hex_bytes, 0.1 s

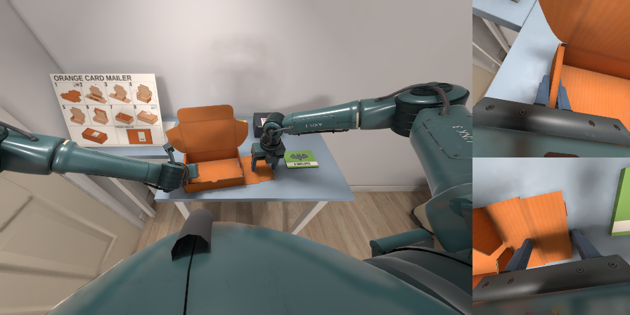R 109 503 391, -3 100 0, 99 3 15, 73. L -193 496 370, -11 76 64, 99 0 17, 9. Base. Head -11 49. Camera 516, 0 75 66, 100 0 0

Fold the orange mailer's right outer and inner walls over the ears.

8077FA8197C480180353C800800800800800800FFF800800800800800
